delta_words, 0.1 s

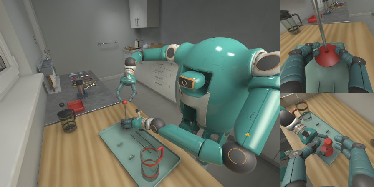R -96 348 629, -13 68 -72, -99 -7 11, 37, tips 0 -27 146, 12 26 147, -12 27 147. L -96 491 615, -70 35 62, 71 21 67, 38, tips 0 28 146, 12 -27 147, -12 -28 146. Base. Camera 546, -2 45 89, 100 4 0

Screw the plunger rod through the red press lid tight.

R left 1 up 9 near 3 tipaway 14 ccw 9 tipleft 4 open 1t500500500i500500500m500500500 L right 1 down 12 near 3 tipnear 1 tipright 1 open 1t500503501i500500500m500506500 B500500500
